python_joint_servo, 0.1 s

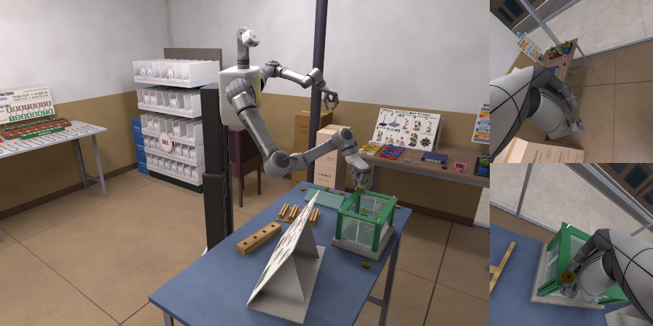R joints 30 32 -38 100 7 -99 82, 653 -284 188, -1 -1 -100, 74 -67 0, 13, tips 15 30 134, 18 69 136, 7 49 68, -12 46 60. L joints 5 94 -14 133 53 -62 67, 523 458 384, 0 0 -100, -98 -19 0, 18, tips 16 -34 134, 26 -68 135, 7 -68 135, -11 -44 71. Torso joints 899. Base. Camera 442 -1721 851, -21 91 -37, 98 21 -2
right.servo_j([0.515, 0.563, -0.661, 1.749, 0.116, -1.721, 1.438])
right.gripper.move(0.013)
right.move_thumb(0.015, 0.030, 0.134)
right.move_index(0.018, 0.069, 0.136)
right.move_middle(0.007, 0.049, 0.068)
right.move_ring(-0.012, 0.046, 0.060)
left.servo_j([0.090, 1.640, -0.242, 2.322, 0.920, -1.082, 1.165])
left.gripper.move(0.018)
left.move_thumb(0.016, -0.034, 0.134)
left.move_index(0.026, -0.068, 0.135)
left.move_middle(0.007, -0.068, 0.135)
left.move_ring(-0.011, -0.044, 0.071)
torso.move(0.899)
base.move(0.000, 0.000, 0.000)

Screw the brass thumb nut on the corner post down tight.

right.servo_j([0.478, 0.710, -0.688, 1.838, 0.270, -1.433, 1.159])
right.gripper.move(0.017)
right.move_thumb(0.014, 0.026, 0.133)
right.move_index(0.018, 0.073, 0.135)
right.move_middle(0.007, 0.048, 0.068)
right.move_ring(-0.011, 0.046, 0.060)
left.servo_j([0.092, 1.637, -0.246, 2.321, 0.916, -1.084, 1.165])
left.move_ring(-0.011, -0.044, 0.072)
torso.move(0.900)
